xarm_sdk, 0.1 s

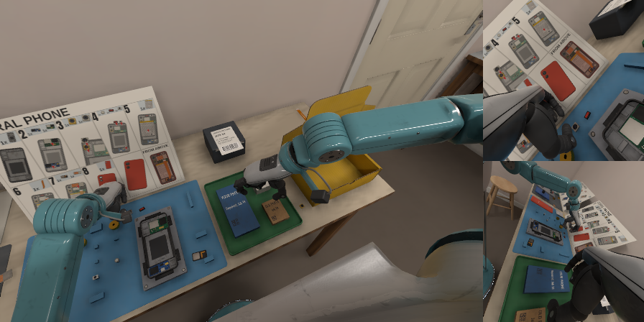R 344 -171 131, -2 -3 -100, 56 83 -4, 40, tips 15 9 115, 15 85 117, 6 44 75. L 505 173 32, 4 1 -100, -99 15 -3, 9, tips 17 -30 107, 18 -64 108, 6 -43 74. Base. Head -23 52. Camera 126 -30 587, 57 -24 -78, -39 -92 0
right.set_servo_cartesian([344.4, -170.6, 130.5, -177.8, -0.2, 145.9])
right.set_gripper_position(353)
right.move_thumb(15.3, 9.3, 115.5)
right.move_index(15.2, 84.7, 116.7)
right.move_middle(6.3, 43.8, 74.5)
left.set_servo_cartesian([504.8, 172.9, 32.1, -178.0, 0.9, -98.5])
left.set_gripper_position(75)
left.move_thumb(17.5, -30.0, 106.5)
left.move_index(18.0, -63.7, 107.6)
left.move_middle(6.0, -43.3, 74.5)
base.move(0.0, 0.0, 0.0)
head.move(-22.9, 51.6)

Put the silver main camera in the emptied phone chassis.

right.set_servo_cartesian([344.4, -170.5, 130.4, -177.8, -0.2, 145.9])
right.set_gripper_position(355)
right.move_thumb(15.4, 9.3, 115.1)
right.move_index(15.2, 85.2, 117.0)
right.move_middle(6.3, 43.8, 74.8)
left.set_servo_cartesian([503.7, 173.3, 11.5, -178.1, 0.9, -98.5])
left.set_gripper_position(79)
left.move_thumb(17.7, -30.7, 105.9)
left.move_index(17.8, -64.1, 107.7)
left.move_middle(6.0, -43.8, 74.4)
base.move(0.1, -0.1, 0.0)
